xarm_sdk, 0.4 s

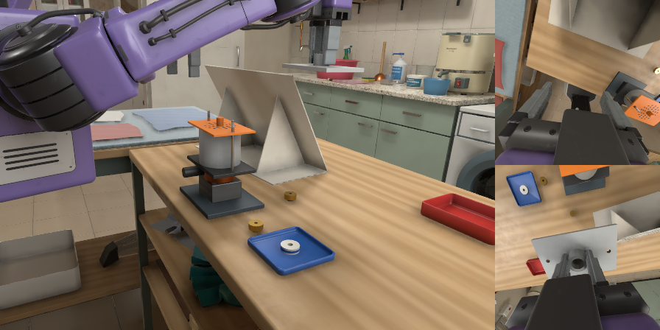R 591 -228 306, -1 0 -100, 24 97 0, 33. L 491 145 259, 0 0 -100, 0 -100 0, 94. Base. Camera -65 -711 328, 65 70 -31, 74 -68 2
right.set_servo_cartesian([590.9, -227.8, 306.5, 179.8, -0.4, 166.0])
right.set_gripper_position(299)
left.set_servo_cartesian([490.5, 145.0, 258.7, -180.0, 0.0, 0.0])
left.set_gripper_position(850)
base.move(0.0, 0.0, 0.0)

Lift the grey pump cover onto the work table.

right.set_servo_cartesian([613.6, -241.5, 166.6, 179.9, 0.1, 166.1])
right.set_gripper_position(209)
left.set_servo_cartesian([490.0, 145.2, 258.9, -180.0, 0.0, 0.0])
